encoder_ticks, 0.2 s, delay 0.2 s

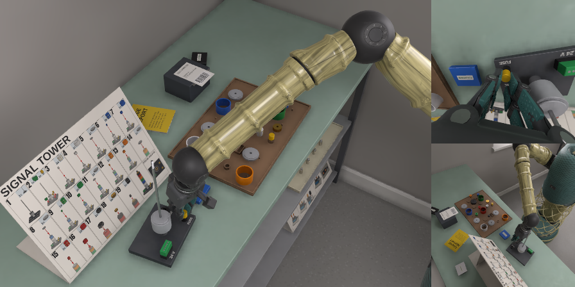R joints 123 -1 52 84 -65 -60 87, 796 181 55, 24 -7 -97, 27 96 0, 16. Torso joints 517. Base. Camera 307 757 1122, 37 -57 -74, -84 -54 0
3442,2032,2642,3008,1309,1366,3040,16,517,0,0,2048

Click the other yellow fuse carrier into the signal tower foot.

3444,2034,2643,3008,1311,1364,3039,28,517,0,0,2048
